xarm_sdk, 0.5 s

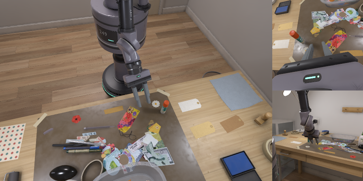R 449 406 53, 38 54 -75, 81 -58 -1, 36. Camera 777 525 668, -50 -25 -83, -49 87 4
arm.set_servo_cartesian([449.2, 406.0, 52.8, -179.6, -41.6, 53.9])
arm.set_gripper_position(278)

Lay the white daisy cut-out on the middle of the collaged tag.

arm.set_servo_cartesian([425.0, 429.4, 46.8, -179.6, -41.0, 72.1])
arm.set_gripper_position(459)
